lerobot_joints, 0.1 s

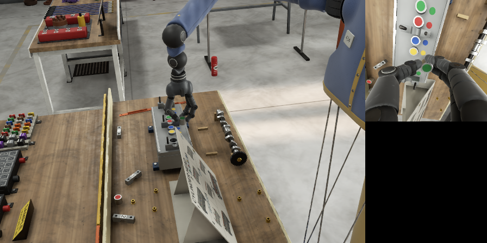R joints 93 56 -109 111 -74 -5 -44, 676 -374 194, 0 -1 -100, -99 -14 0, 13, tips 0 -21 176, 15 6 177, -15 23 178. Torso joints 887. Base. Camera 873 1090 1081, -12 -84 -52, -98 17 -5
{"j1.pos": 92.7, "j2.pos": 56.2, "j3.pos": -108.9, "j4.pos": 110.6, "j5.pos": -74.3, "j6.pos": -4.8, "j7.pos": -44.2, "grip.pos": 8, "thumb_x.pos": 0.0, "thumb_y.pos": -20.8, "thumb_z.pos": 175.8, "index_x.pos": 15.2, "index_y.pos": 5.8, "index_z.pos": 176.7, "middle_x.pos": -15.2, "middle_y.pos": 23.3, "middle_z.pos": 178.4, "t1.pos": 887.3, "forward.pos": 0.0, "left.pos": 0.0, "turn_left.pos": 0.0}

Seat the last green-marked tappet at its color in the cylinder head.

{"j1.pos": 91.9, "j2.pos": 50.8, "j3.pos": -108.5, "j4.pos": 107.3, "j5.pos": -73.5, "j6.pos": -4.4, "j7.pos": -42.1, "grip.pos": 0, "thumb_x.pos": 0.0, "thumb_y.pos": -9.8, "thumb_z.pos": 171.8, "index_x.pos": 15.2, "index_y.pos": 3.9, "index_z.pos": 176.2, "middle_x.pos": -15.2, "middle_y.pos": 8.3, "middle_z.pos": 172.4, "t1.pos": 886.7, "forward.pos": 0.0, "left.pos": 0.0, "turn_left.pos": 0.0}
